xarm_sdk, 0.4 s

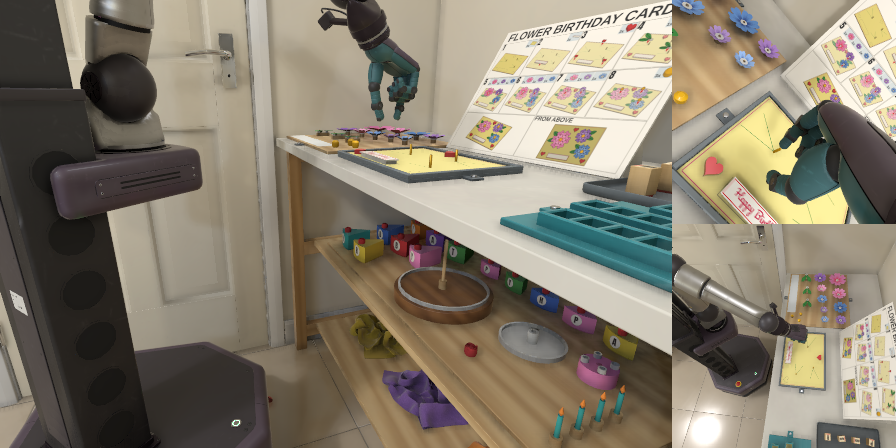R 376 -372 872, 0 0 -100, 93 -37 1, 17, tips 15 25 124, 15 70 125, 6 44 74, -10 40 66, -22 39 60. Base. Camera -350 -697 901, 81 50 -31, 52 -85 0
arm.set_servo_cartesian([376.4, -372.2, 871.7, 179.7, 0.1, 68.2])
arm.set_gripper_position(148)
arm.move_thumb(15.0, 24.9, 124.0)
arm.move_index(14.8, 69.7, 125.4)
arm.move_middle(6.3, 43.6, 74.0)
arm.move_ring(-9.6, 40.2, 65.8)
arm.move_little(-21.6, 38.9, 59.7)
base.move(0.0, 0.0, 0.0)

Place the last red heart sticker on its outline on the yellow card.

arm.set_servo_cartesian([362.9, -309.6, 871.7, 180.1, 0.1, 52.4])
arm.set_gripper_position(145)
arm.move_thumb(15.3, 25.5, 124.1)
arm.move_index(15.3, 68.5, 125.5)
arm.move_middle(6.2, 43.7, 74.2)
arm.move_ring(-9.6, 40.3, 65.4)
arm.move_little(-21.5, 38.9, 59.7)
base.move(0.0, 0.1, 0.0)
